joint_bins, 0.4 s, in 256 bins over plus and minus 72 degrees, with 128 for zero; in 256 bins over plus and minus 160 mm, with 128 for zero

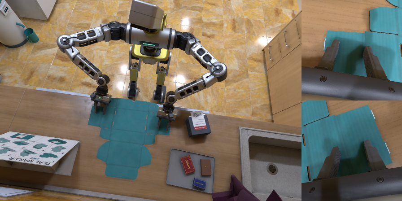R joints 104 57 -118 120 -140 61 88, 516 -246 19, 70 -7 -71, -10 -99 -1, 45. L joints 108 40 -124 109 -134 50 86, 558 159 19, 69 -8 -72, -11 -99 0, 45. Torso joints 371. Base. Camera 836 63 1120, -37 0 -93, -14 99 5

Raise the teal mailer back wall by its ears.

128 128 128 135 127 137 137 104 129 129 127 127 131 122 121 105 128 128 128 128
